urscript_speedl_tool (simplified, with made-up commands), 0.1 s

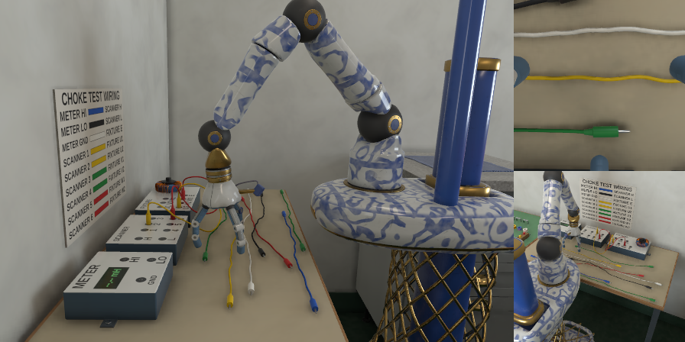R -63 362 883, 12 99 1, -46 7 -89, 119, tips 0 -67 147, 58 33 147, -59 34 147. Base. Camera 1210, 1 21 98, 100 -3 0

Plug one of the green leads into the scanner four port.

speedl(in_tool([-0.065, 0.036, -0.009, 0.00, -0.05, 0.44]), a=5)
rq_move(81)
set_thumb([0.000, 0.000, 0.000])
set_index([-0.015, -0.003, 0.000])
set_middle([0.016, -0.014, 0.000])
set_base([0.000, 0.000, 0.00])
